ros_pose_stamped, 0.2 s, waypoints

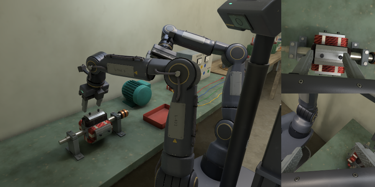R 348 -30 330, -36 71 -60, 66 65 37, 110. L 511 211 193, 36 0 -93, 3 -100 1, 61. Base. Camera -183 600 599, 65 -64 -41, -70 -71 1
right_pose: {position: {x: 0.3483, y: -0.0297, z: 0.3297}, orientation: {x: -0.273, y: -0.853, z: -0.317, w: 0.313}}
right_gripper: {position: 0.1100}
left_pose: {position: {x: 0.5105, y: 0.2110, z: 0.1928}, orientation: {x: 0.983, y: 0.018, z: 0.184, w: 0.002}}
left_gripper: {position: 0.0607}
base: {forward: 0.0000, left: 0.0000, turn_left: 0.000}

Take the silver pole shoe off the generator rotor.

right_pose: {position: {x: 0.3483, y: -0.0299, z: 0.3298}, orientation: {x: -0.273, y: -0.853, z: -0.317, w: 0.312}}
left_pose: {position: {x: 0.5099, y: 0.2058, z: 0.1938}, orientation: {x: 0.965, y: 0.008, z: 0.262, w: 0.000}}
left_gripper: {position: 0.0974}
base: {forward: 0.0000, left: -0.0001, turn_left: 0.000}
